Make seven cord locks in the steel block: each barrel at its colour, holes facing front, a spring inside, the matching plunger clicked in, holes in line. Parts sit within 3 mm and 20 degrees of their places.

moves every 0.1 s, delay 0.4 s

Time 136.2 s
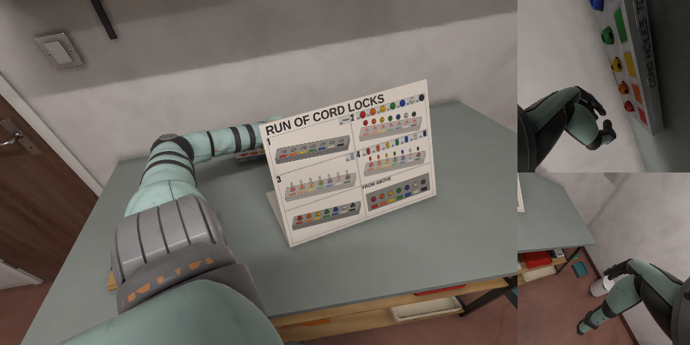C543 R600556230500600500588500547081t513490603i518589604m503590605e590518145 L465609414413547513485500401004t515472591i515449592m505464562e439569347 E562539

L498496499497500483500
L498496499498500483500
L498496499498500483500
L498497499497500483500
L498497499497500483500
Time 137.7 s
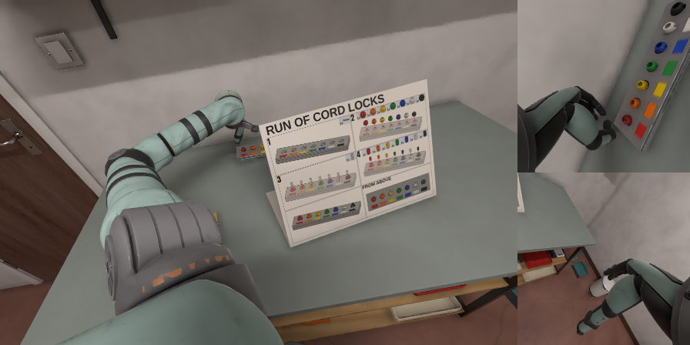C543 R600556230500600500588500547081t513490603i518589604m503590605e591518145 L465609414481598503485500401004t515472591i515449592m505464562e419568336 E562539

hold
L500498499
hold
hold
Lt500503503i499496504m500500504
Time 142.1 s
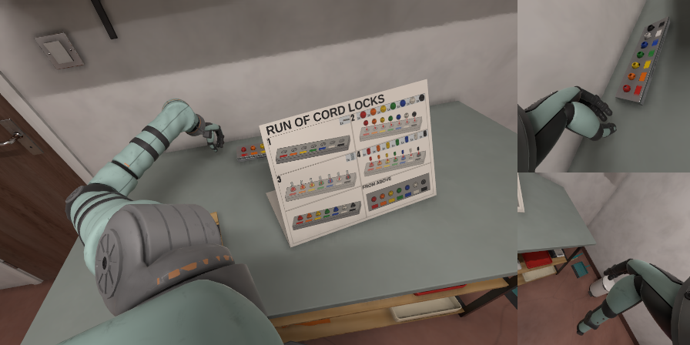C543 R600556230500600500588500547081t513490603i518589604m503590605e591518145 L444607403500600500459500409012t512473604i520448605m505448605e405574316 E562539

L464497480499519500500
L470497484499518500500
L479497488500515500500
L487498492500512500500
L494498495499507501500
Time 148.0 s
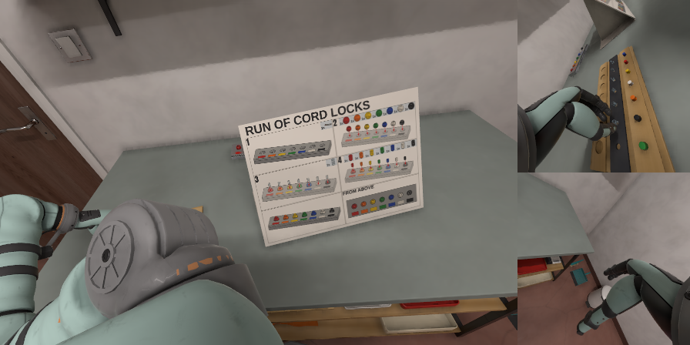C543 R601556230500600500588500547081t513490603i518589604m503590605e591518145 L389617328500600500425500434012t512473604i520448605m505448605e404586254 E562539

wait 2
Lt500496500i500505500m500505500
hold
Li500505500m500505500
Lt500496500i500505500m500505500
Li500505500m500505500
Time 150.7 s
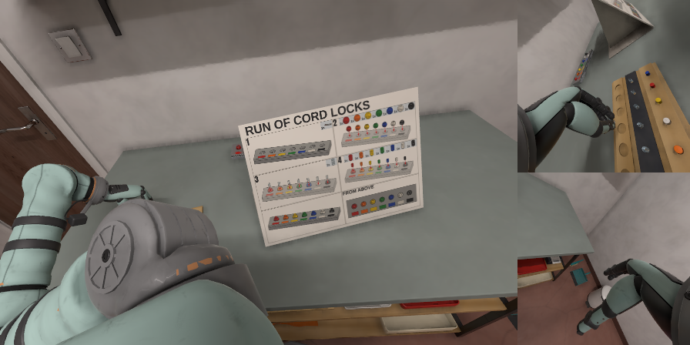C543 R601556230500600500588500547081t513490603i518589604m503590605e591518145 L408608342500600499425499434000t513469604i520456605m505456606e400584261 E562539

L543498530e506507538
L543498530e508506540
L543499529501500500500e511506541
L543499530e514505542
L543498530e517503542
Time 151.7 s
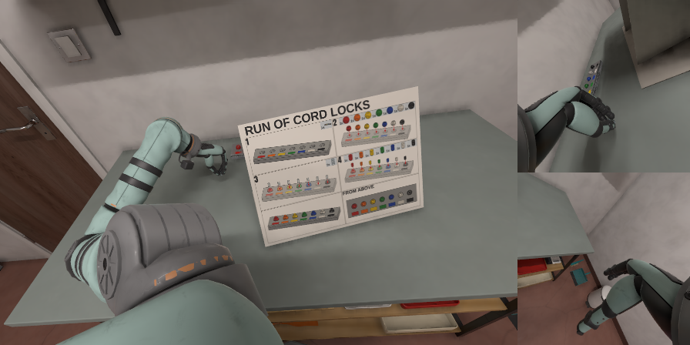C543 R601556230500600500588500547081t513490603i518589604m503590605e591518145 L458608378500600499424499435000t513469604i520456605m505456606e409591307 E562539

L543499529e533497534
L542498529e536496533
L542498529e538496531
L543498530e541494528
L543498530e544493526
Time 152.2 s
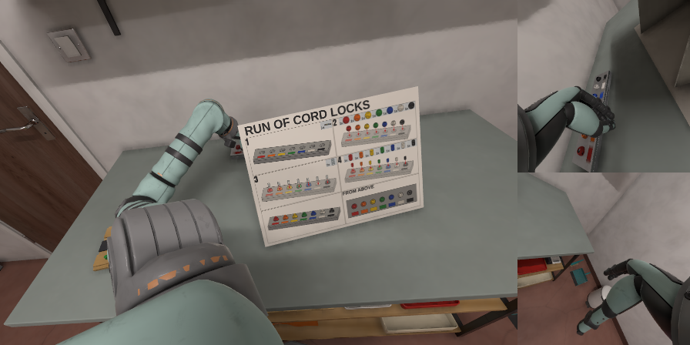C543 R600556230500600500588500547081t513490603i518589604m503590605e591518145 L482608395500600499424499435000t513469604i520456605m505456606e424589328 E562539

L539497527e543493521
L534498522
L525499517
L515503510
L508503504
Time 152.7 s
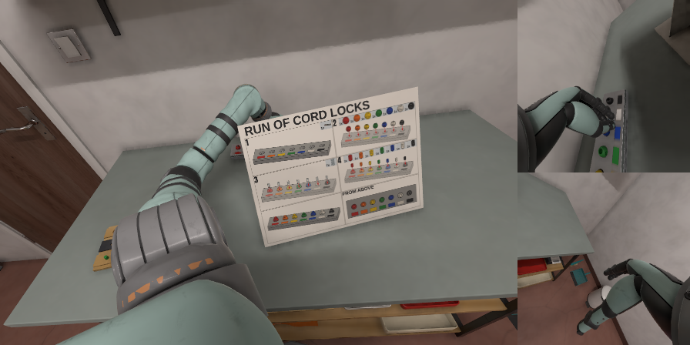C543 R600556230500600500588500547081t513490603i518589604m503590605e591518145 L505608411500600499424499435000t513469604i520456605m505456606e446585344 E562539

hold
L500499499
hold
hold
hold
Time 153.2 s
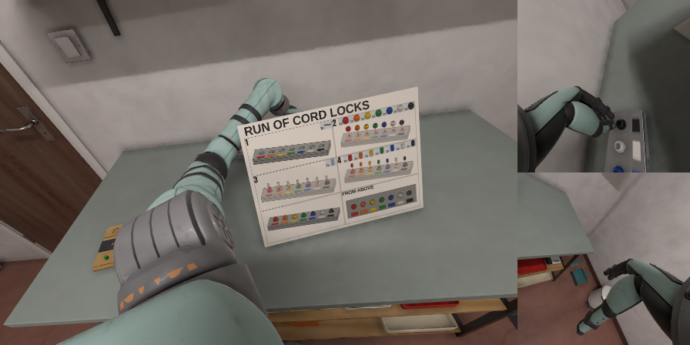C543 R600556230500600500588500547081t513490603i518589604m503590605e590518144 L515609419500600499424500435000t513469604i520456605m505456606e455583347 E562539

hold
L499498498
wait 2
L499501498
L499505498
L500506499
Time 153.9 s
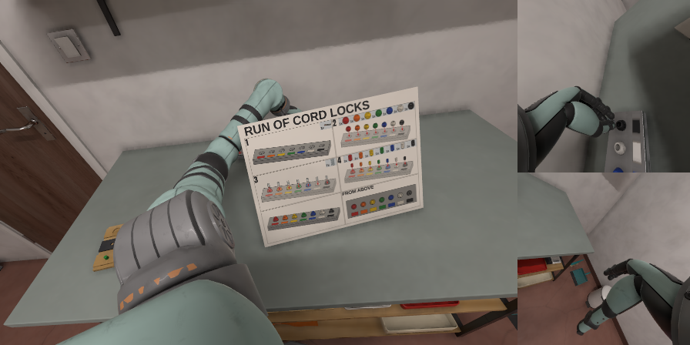C543 R600556230500600500588500547081t513490603i518589604m503590605e590518145 L515609419500600500424500434000t513469604i520456605m505456606e455583347 E562539

L500506499
L500506499501501500500
L500505499
hold
hold
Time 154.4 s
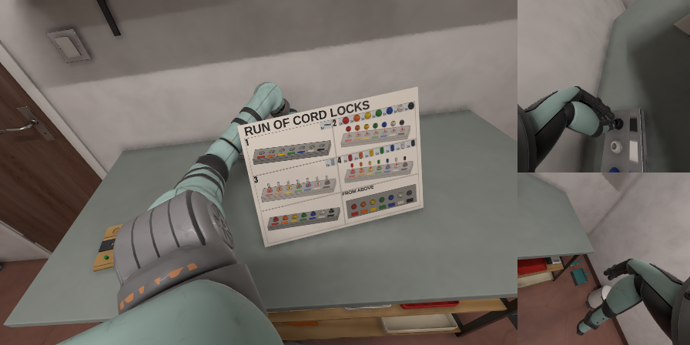C543 R600556230500600500588500547081t513490603i518589604m503590605e590518145 L515612418500600500424500434000t513469604i520456605m505456606e456584346 E562539

L499498498
hold
hold
Lt500499500i499500500m500500499
Lt500501500i500497500m500497499
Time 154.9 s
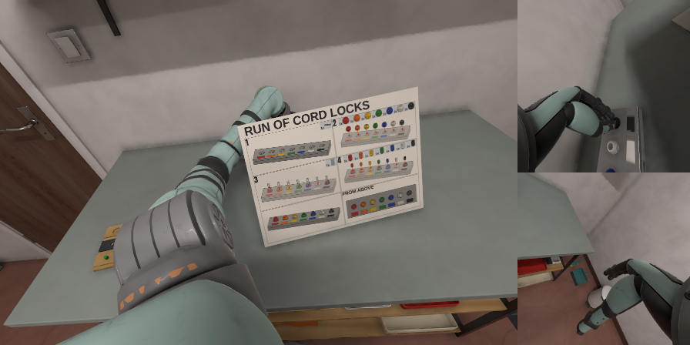C543 R600556230500600500588500547081t513490603i518589604m503590605e590518145 L515615418500600500424500435000t513469604i520456605m505456606e456586346 E562539

Lt500504500i500493500m500493500
Li500492500m500493500
Lm500495500
Lt500502500i500497500
L500494499
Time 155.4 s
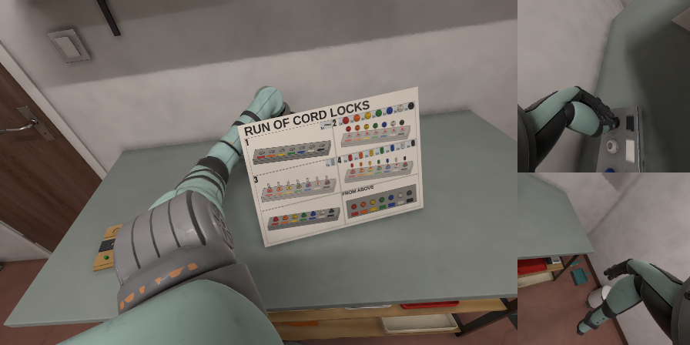C543 R600556230500600500588500547081t513490603i518589604m503590605e590518145 L515615418500600500424500435004t513470604i520454605m505453605e456586346 E562539

L499488499
L493484494500499500500
L482483485500498500500
L470487477500498500500
L461493471500497500500e459507482
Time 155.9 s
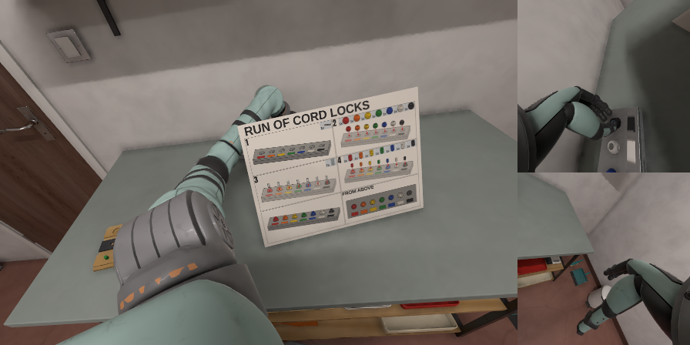C543 R600556230500600500588500547081t513490603i518589604m503590605e590518145 L515613418500600500424500435012t513473604i520448605m505448605e456585346 E562539

L457497467499497500500e457509476
L456498466499497500500e458508473
L456498466499497500500e460506470
L456499467499496500500e462505467
L456499467499496501500e465503465
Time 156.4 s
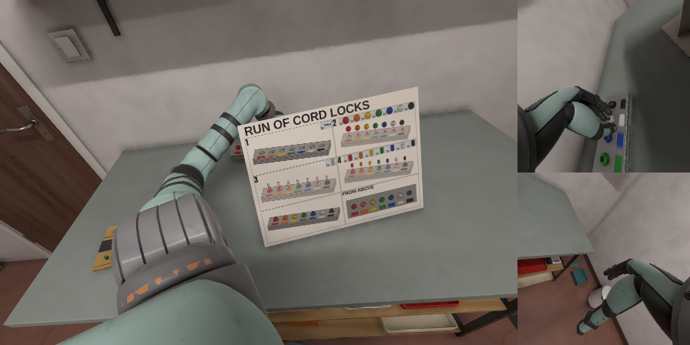C543 R600556230500600500588500547081t513490603i518589604m503590605e590518145 L501608408500600501427501432013t513473604i520448605m505448605e441586341 E562539

L455499466499497501500e468503463
L455499466499497500500e470502460
L456500466499497500500e473501458
L456499467499496500500e476499456
L455499467499496501500e479498454
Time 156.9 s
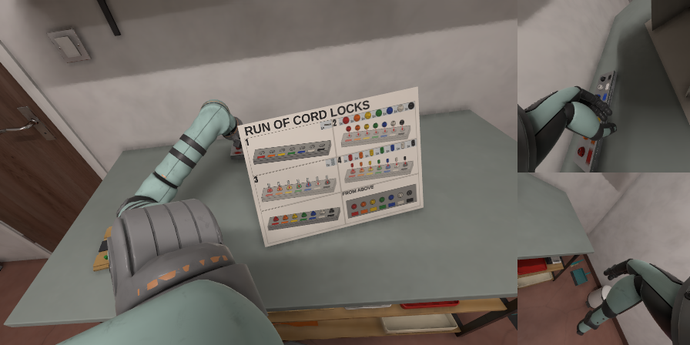C543 R600556230500600500588500547081t513490603i518589604m503590605e591518145 L477607390500600501432501427013t513473604i520448605m505448605e419590323 E562539

L455499466499497501500e483498453
L455499466499497500500e486497452
L455499467499496500500e489495452
L455499467499496500500e493494452
L455499466499497500500e497494453
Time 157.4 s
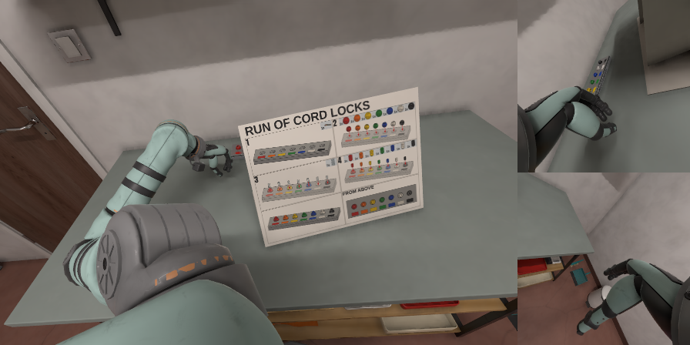C543 R600556230500600500588500547081t513490603i518589604m503590605e591518145 L453608372500600501436501423013t513473604i520448605m505448605e405591298 E562539

L455500466499497500500e500493455
L455500467499496500500e503493458
L455499467499496500500e505493461
L455500467500497500500
L456501467500497500500
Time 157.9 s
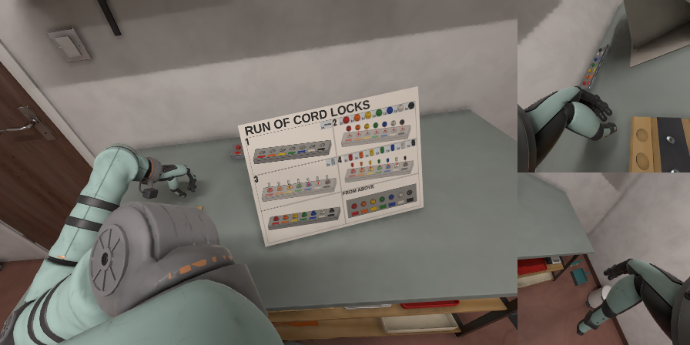C543 R600556230500600500588500547081t513490603i518589604m503590605e591518145 L429607354501600501442501419013t513473604i520448605m505448605e401589272 E562539

L460504470499496501500
L466510475499496501500e510502482
L477514483499497500500
L489516492499498500500
L497512498500498501500
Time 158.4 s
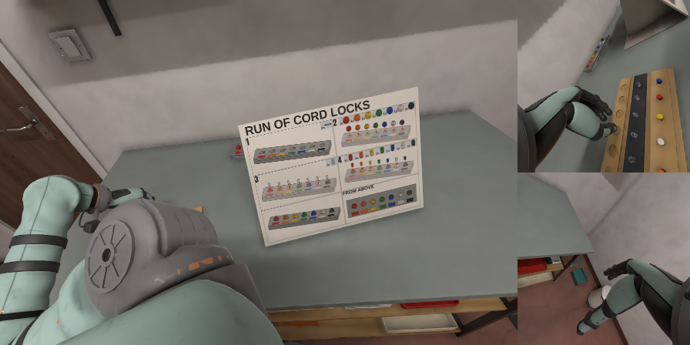C543 R601556230500600500588500547081t513490603i518589604m503590605e591518145 L404608334501600501448501415013t513473604i520448605m505448605e405584248 E562539

hold
hold
hold
L499499500
L499501500
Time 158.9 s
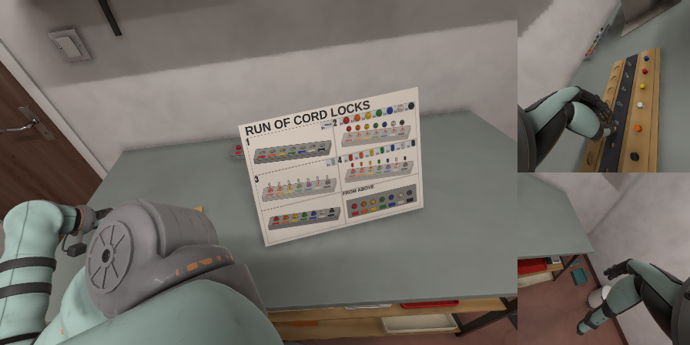C543 R601556230500600500588500547081t513490603i518589604m503590605e591518145 L398615330500600501451501413013t513473604i520448605m505448605e409588245 E562539

L499506501499500500500
L500508501
L500508501
L500506500
hold
hold
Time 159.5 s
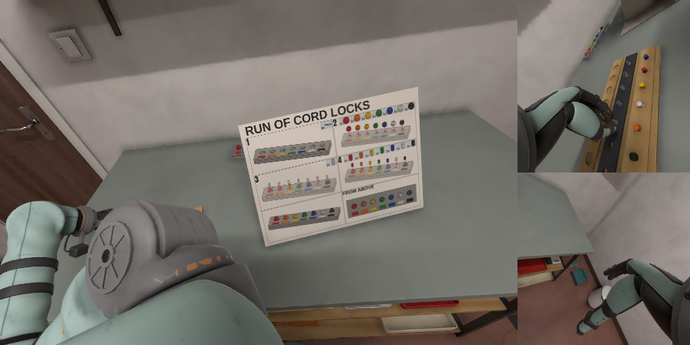C543 R601556230500600500588500547081t513490603i518589604m503590605e591518145 L398617330500600500451500413013t513473604i520448605m505448605e410589246 E562539

hold
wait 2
L499500501
hold
L500499500
hold
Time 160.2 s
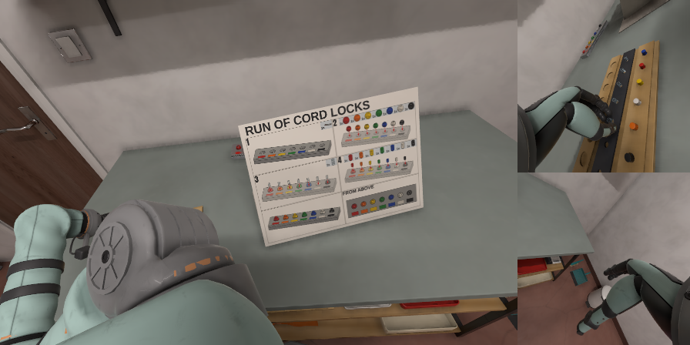C543 R601556230500600500588500547081t513490603i518589604m503590605e591518145 L398619330500600500451500413013t513473604i520448605m505448605e410590246 E562539

hold
Lt500498500i500502500m500502500
Lt500496500i500504500m500504500
Lt500496500i500504500
Lt500496500i500504500m500504500
Lt500496500i500504500m500504500
Lt500496500i500505500m500504500
Lt500496500i500505500m500505500
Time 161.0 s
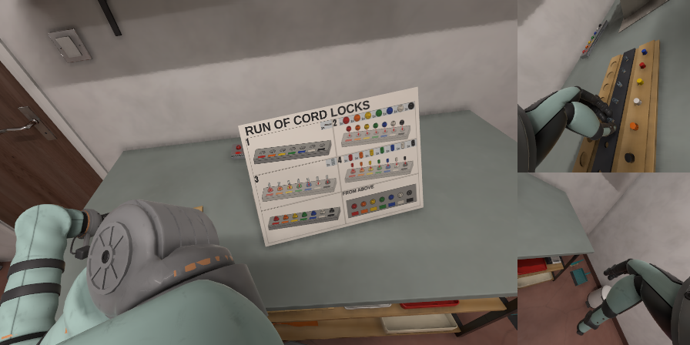C543 R601556230500600500588500547081t513490603i518589604m503590605e591518145 L398620330500600500451500413009t513472604i520449605m505450605e410590246 E562539

Lt500499500i499500500m500500499
Lm500499499
hold
hold
L500497500
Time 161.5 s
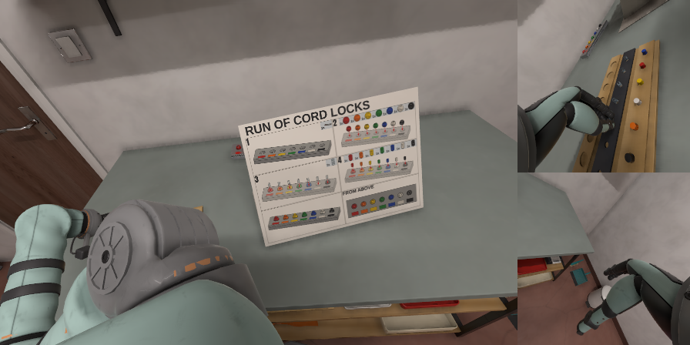C543 R601556230500600500588500547081t513490603i518589604m503590605e591518145 L398620330500600500451500413000t513467605i521455606m505456606e410590246 E562539

L500495500
L499491500
L500486501
L506479505i500502499m500501500e492491503
L514475511500501499500e490491506
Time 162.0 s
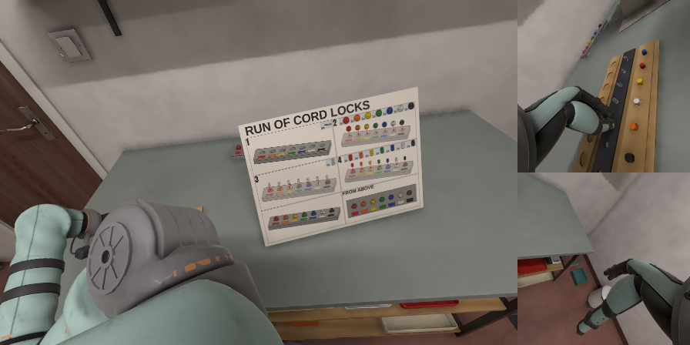C543 R601556230500600500588500547081t513490603i518589604m503590605e591518145 L398619330500600500451500413001t513468605i520453606m505454605e410590246 E562539

L525481520e489494515
L535489528500502500500t500498499i500501500e490500521
L539494531e491503528
L540497532500502500500e493507532
L540499532501502499500e495507536
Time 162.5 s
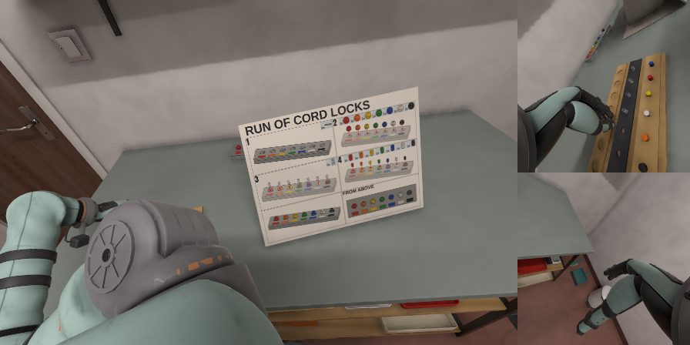C543 R601556230500600500588500547081t513490603i518589604m503590605e591518145 L401611333500600500451500413001t513468605i520454605m505454605e406586247 E562539

L540499532501502499500e497508538
L540498532e499507542
L540498532501501500500e501506543
L540498531501502500500e504505544
L540499531e507504545
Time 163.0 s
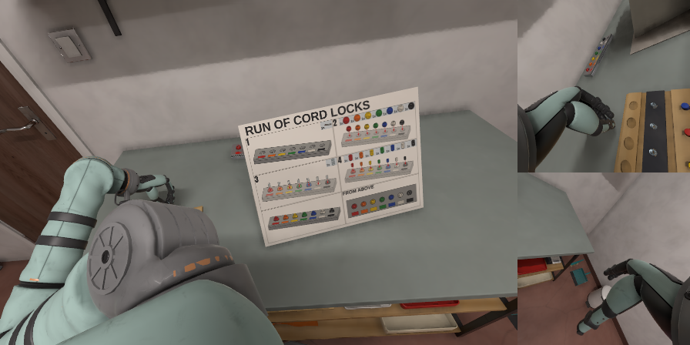C543 R601556230500600500588500547081t513490603i518589604m503590605e591518145 L424608352500600499448499415000t513467604i520454605m505455605e401588268 E562539

L540499532501502500500e510504546
L540498531e514503546
L540498531501502499500e517501545
L539498531e521501544
L539498531501502500500e524501543
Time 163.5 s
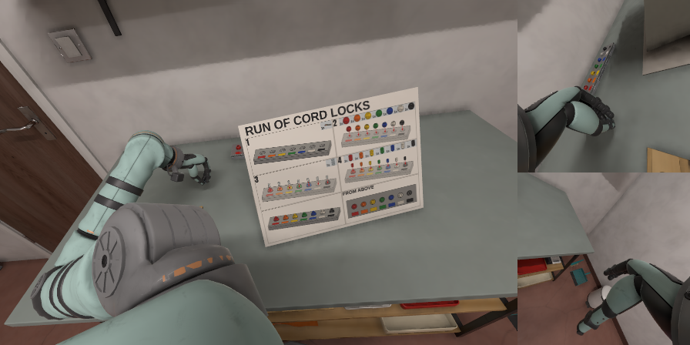C543 R601556230500600500588500547081t513490603i518589604m503590605e591519145 L446608370500600499445499416000t513467604i520454605m505455605e403590293 E562539

L540498531501502500500e527500541
L540498532e529498539
L540498531501502499500e531496537
L540498531e533496534
L539498531501502500500e537496532
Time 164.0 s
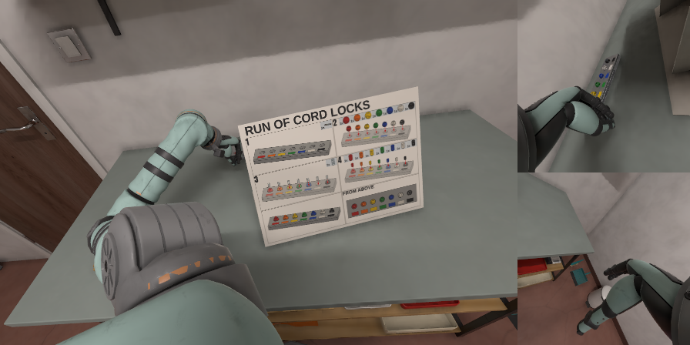C543 R600556230500600500588500547081t513490603i518589604m503590605e591518145 L466608386500600499442500418000t513467604i520454605m505455605e411590313 E562539

L539499531
L539499530501502499500
L534498526501502499500
L528499521
L519501514501501500500
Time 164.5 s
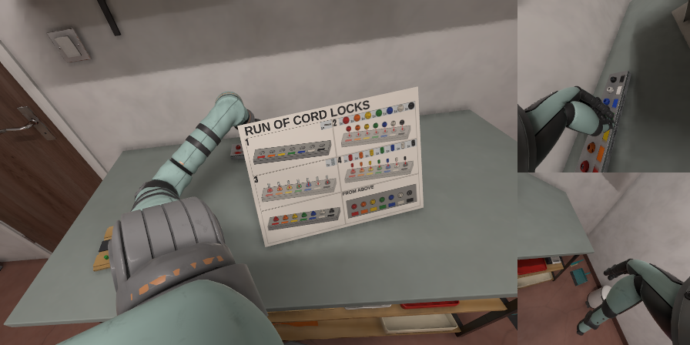C543 R600556230500600500588500547081t513490603i518589604m503590605e591518145 L488608404500600499440499420000t513467604i520454605m505455605e429587333 E562539

L510503507501502500500
L504502502
hold
hold
hold
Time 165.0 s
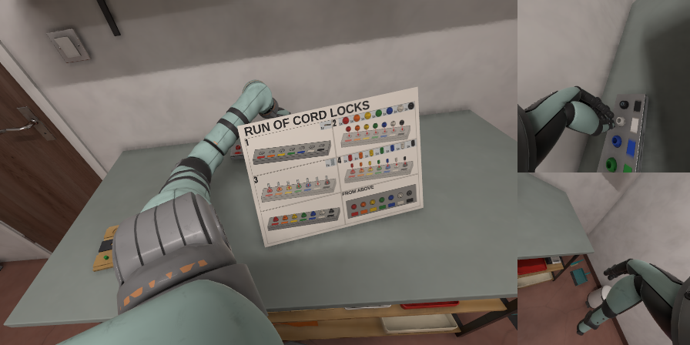C543 R600556230500600500588500547081t513490603i518589604m503590605e590518144 L505609418500600499438499422000t513467604i520454605m505455605e447583345 E562539

hold
hold
L499498498
hold
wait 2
L500501498
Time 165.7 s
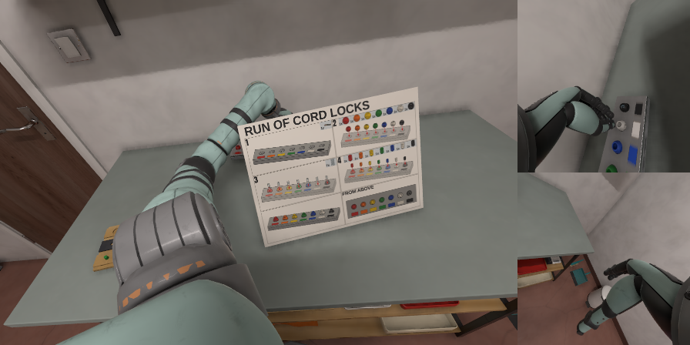C543 R600556230500600500588500547081t513490603i518589604m503590605e590518145 L506610418500600500437500422000t513467604i520454605m505455605e448584345 E562539

L500505498
L500506498
L499506499
L499506499
L500505498
hold
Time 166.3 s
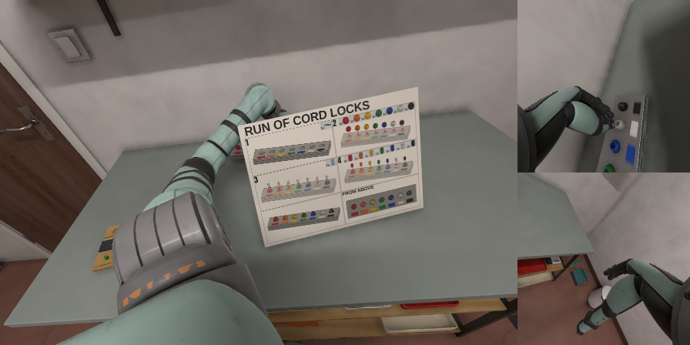C543 R600556230500600500588500547081t513490603i518589604m503590605e590518145 L506612418500600500437500422000t513467604i520454605m505455605e448585344 E562539

hold
L499498499
hold
Lt500499500
Lt500501500i500499500m500499500
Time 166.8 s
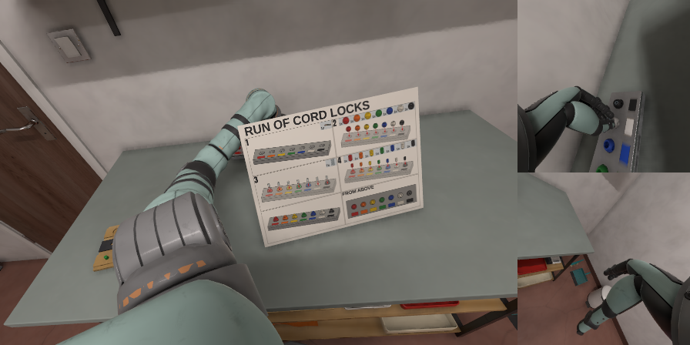C543 R600556230500600500588500547081t513490603i518589604m503590605e590518145 L506615418500600500437500422000t513467604i520454605m505455605e448586343 E562539

Lt500504500i500496500m500496500
Lt500505500i500495500m500494500
Lt500505500i500495500
hold
L500497499
L500491498
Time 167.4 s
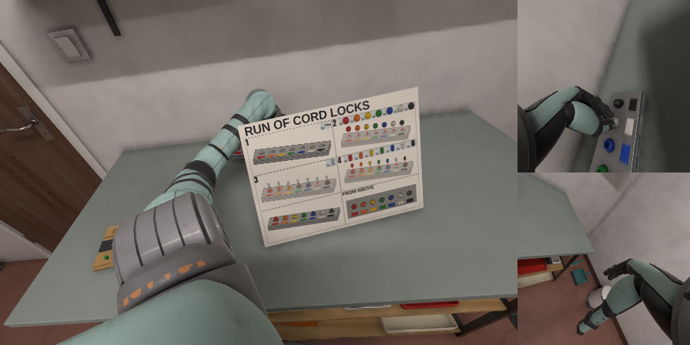C543 R600556230500600500588500547081t513490603i518589604m503590605e590518145 L506615418500600500437500422006t513470604i520451605m505451605e448586343 E562539

L498485497
L489484490500499499500
L478485481e475502490
L468489472500499500500e466506482
L462494466500498500500e461506476
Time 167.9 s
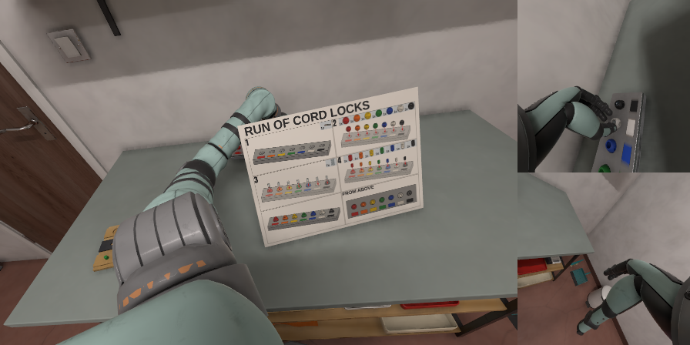C543 R600556230500600500588500547081t513490603i518589604m503590605e590518145 L506613418500600500437500423012t513473604i520448605m505448605e448586344 E562539

L459497464499498500500e460506472
L458499464499498500500e462506469
L459499464499498500500e465505466
L460498465499498501500e467503464
L459499464499498501500e469502462
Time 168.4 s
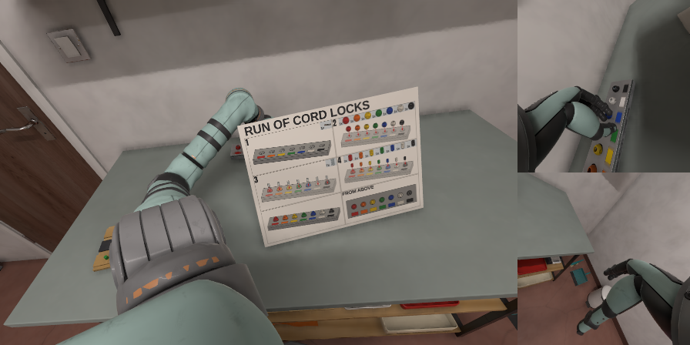C543 R600556230500600500588500547081t513490603i518589604m503590605e591518145 L489608403501600501439501421013t513473604i520448605m505448605e428588333 E562539

L458499464e471501459
L459499464499498500500e475501456
L459499464499498500500e478500454
L458499464499498500500e481498453
L458499464499498500500e484497451
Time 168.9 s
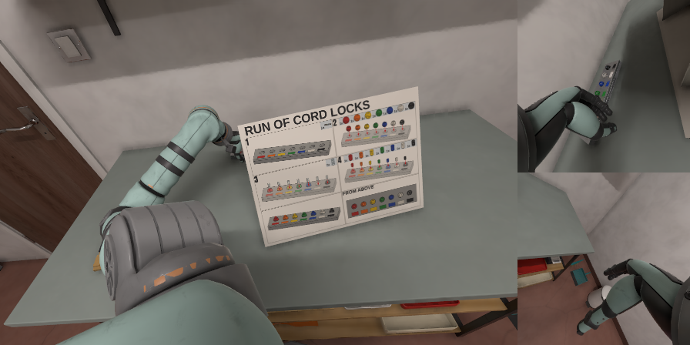C543 R600556230500600500588500547081t513490603i518589604m503590605e591518145 L469607386501600501442501419013t513473604i520448605m505448605e413590316 E562539

L459499464499498500500e488496450
L459499465e492495451
L458499465499498500500e495494449
L458499464e499493451
L458499464499498500500e503493453
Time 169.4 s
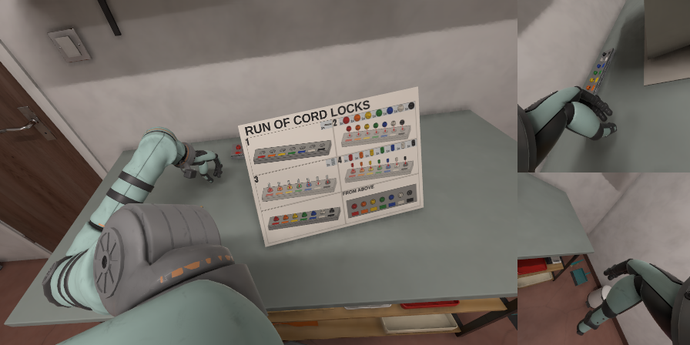C543 R600556230500600500588500547081t513490603i518589604m503590605e591518145 L447608366501600501445501416013t513473604i520448605m505448605e402590290 E562539

L459500465e506494456
L459501465499498500500e508493459
L460502466499498500500e510494462
L465507471500498501500
L473513477500498501500
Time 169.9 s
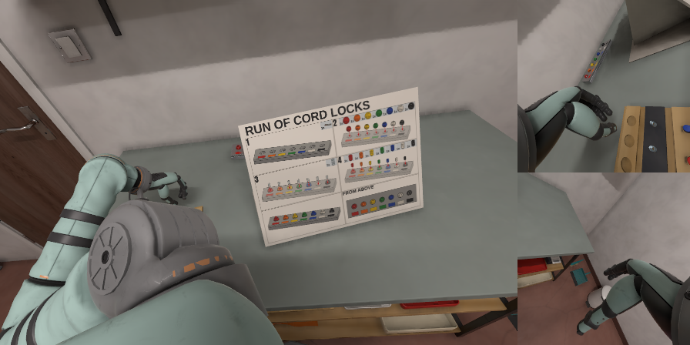C543 R601556230500600500588500547081t513490603i518589604m503590605e591518145 L423608345501600501448501415013t513473604i520448605m505448605e403587258 E562539

L485515487499498500500
L495513496
L499508499
hold
hold
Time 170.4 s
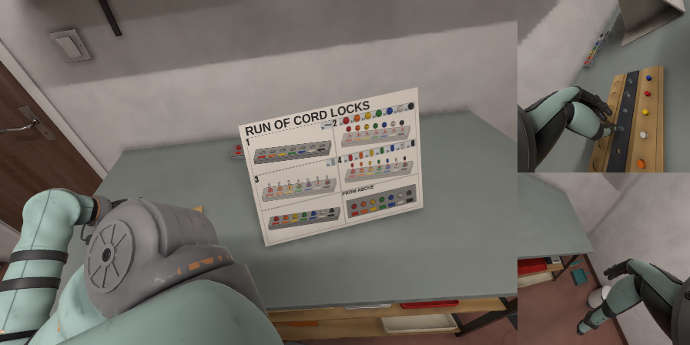C543 R601556231500600500588500547081t513490603i518589604m503590605e591519146 L407613332501600501451501413013t513473604i520448605m505448605e409587245 E562539

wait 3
L499499501
hold
L500499501
hold
hold
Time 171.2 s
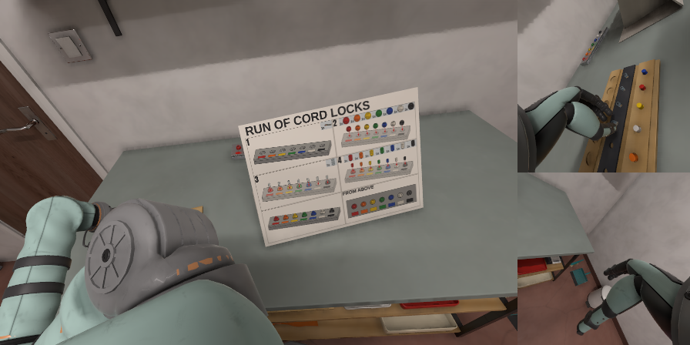C543 R601556230500600500588500547081t513490603i518589604m503590605e591519145 L407615331500600500451500413013t513473604i520448605m505448605e410588244 E562539

L499504500
L499508500e502502498
L500508500e501500497
L499507499e501499497
L499504500e501500497
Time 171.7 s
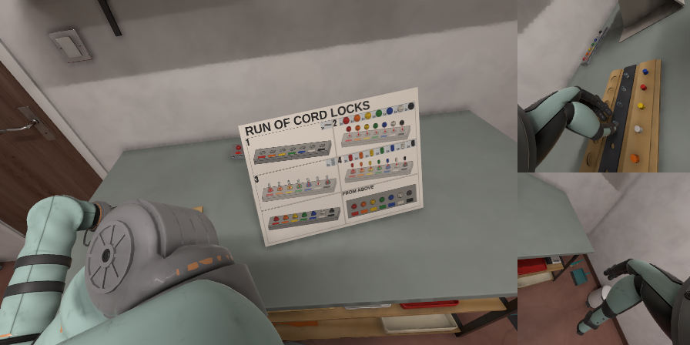C543 R601556230500600500588500547081t513490603i518589604m503590605e591519145 L407616332500600500451500413013t513473604i520448605m505448605e410589245 E562539

L500500500e499498499
Le500500499
hold
hold
Lt500497500i500503500m500502500
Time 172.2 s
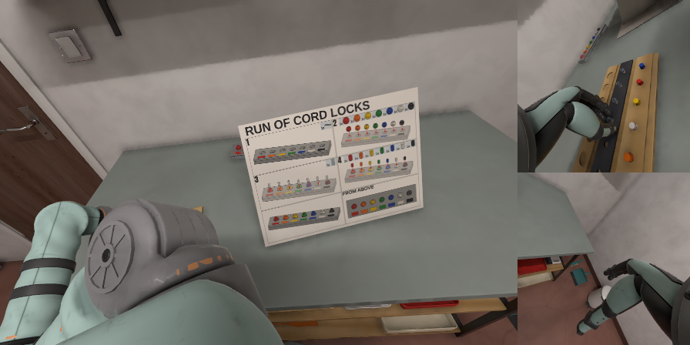C543 R601556230500600500588500547081t513490603i518589604m503590605e591519145 L407620332500600500452500413013t513473604i520448605m505448605e410588244 E562539

Lt500495500i500506500m500504500
Lm500504500
Lt500496500i500506500m500504500
Lt500496500i500506499m500504500
Lt500496500m500505500
Lt500499500i499502500m500500499
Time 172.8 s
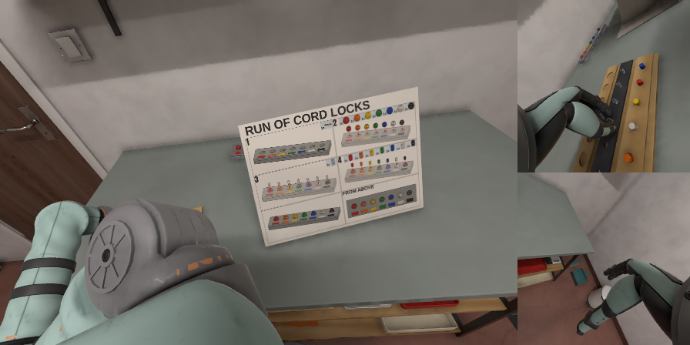C543 R601556230500600500588500547081t513490603i518589604m503590605e591518145 L407619332500600500452500413006t513470604i520452606m505451605e410588244 E562539

Li499500500m500499499
hold
Lt500499499
Li500499500
L499498500e498497500
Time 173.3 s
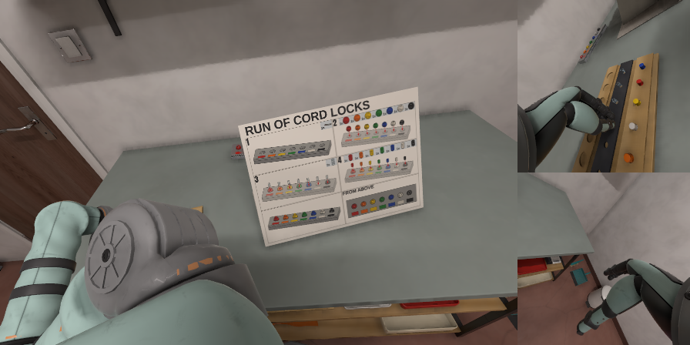C543 R601556230500600500588500547081t513490603i518589604m503590605e591518145 L407619332500600500452500413000t513468605i520457606m505454605e410588244 E562539

L499495500e496493498
L500490500i500501500e494489497
L501485501e494491499
L507479507m500501500e492494507
L516475515500501500500e491500515
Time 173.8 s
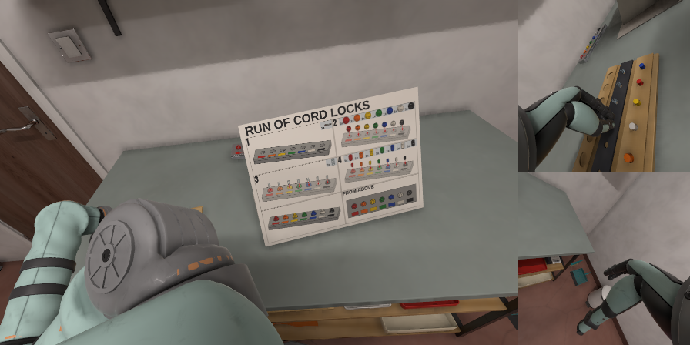C543 R601556230500600500588500547081t513490603i518589604m503590605e591518145 L407619332500600500451500413000t513467604i520456606m506453605e410588244 E562539

L527481525e491507527
L535490533500502500500e490509537
L538496537e490507541
L539498537500502500500e492506545
L540498536501503500500e495506547
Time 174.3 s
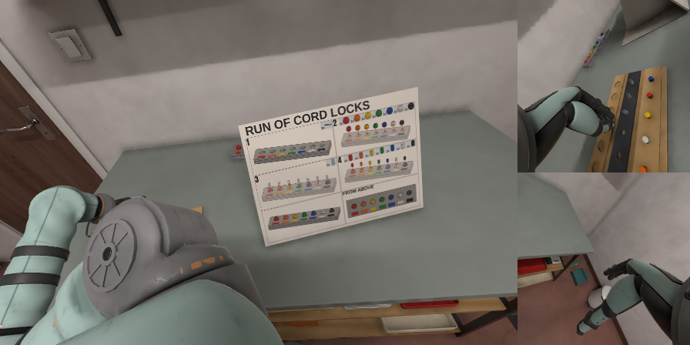C543 R601556231500600500588500547081t513490603i518589604m503590605e591519146 L410610335500600500451500413000t513468604i520456606m505453605e406584247 E562539

L540499536e499506549
L540499537501502500500e503506551
L539498537
L539498537501502500500
L540499536501502500500t499499500
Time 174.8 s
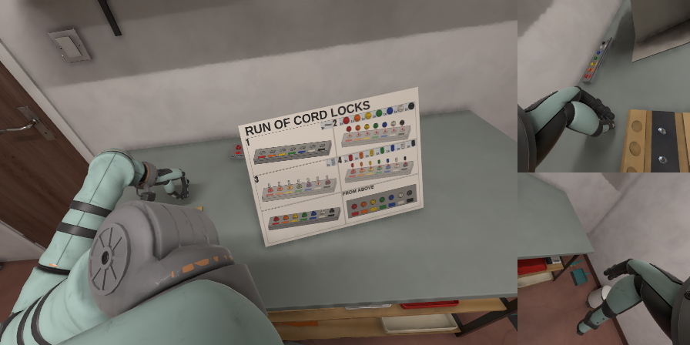C543 R601556230500600500588500547081t513490603i518589604m503590605e591518145 L431608355500600500448499415000t513468604i520456606m506453605e400588270 E562539

L539499536501502500500
L539498536501502499500
L540498536501502499500t500499500
L540498536501502500500e529498544
L539498537501502500500e532498541
